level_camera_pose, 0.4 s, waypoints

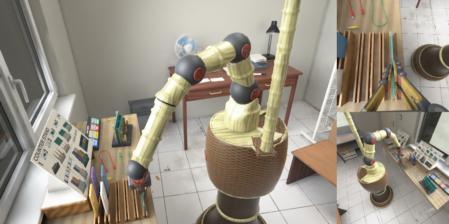R -175 892 794, -8 91 42, 98 -1 20, 4. Base. Camera 871, -3 51 86, 100 6 0
R456723448492591542598499520004 B500500500

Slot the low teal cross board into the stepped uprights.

R454704453492591541598499520000
